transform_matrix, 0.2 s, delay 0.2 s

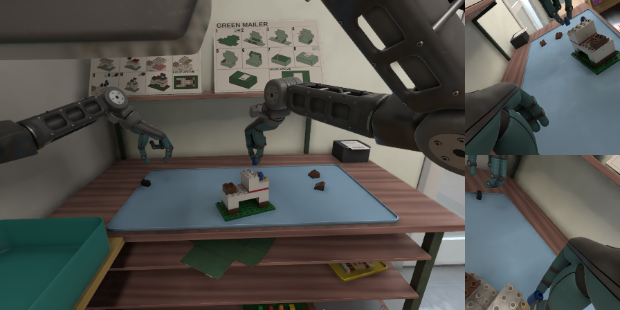R 399 -272 152, 0 0 -100, 93 38 0, 4, tips 15 32 125, 16 59 126, 7 44 67, -10 41 60. L 497 47 127, 0 0 -100, -30 95 0, 43, tips 15 -18 124, 24 -76 125, 7 -76 125, -10 -40 66. Base. Camera -257 -168 399, 94 -5 -34, -6 -100 -3
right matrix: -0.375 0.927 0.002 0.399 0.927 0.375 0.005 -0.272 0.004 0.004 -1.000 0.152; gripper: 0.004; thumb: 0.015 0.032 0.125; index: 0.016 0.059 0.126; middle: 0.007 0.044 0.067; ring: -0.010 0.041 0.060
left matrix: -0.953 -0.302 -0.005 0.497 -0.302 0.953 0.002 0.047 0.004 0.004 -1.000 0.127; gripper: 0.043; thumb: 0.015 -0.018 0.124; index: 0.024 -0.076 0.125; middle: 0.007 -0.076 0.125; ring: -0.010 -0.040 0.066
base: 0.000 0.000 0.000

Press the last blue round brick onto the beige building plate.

right matrix: -0.368 0.930 -0.001 0.400 0.930 0.368 0.006 -0.277 0.006 0.001 -1.000 0.138; gripper: 0.000; thumb: 0.016 0.038 0.123; index: 0.017 0.053 0.124; middle: 0.007 0.044 0.068
left matrix: -0.953 -0.302 -0.005 0.497 -0.302 0.953 0.003 0.048 0.004 0.004 -1.000 0.127; index: 0.023 -0.076 0.125
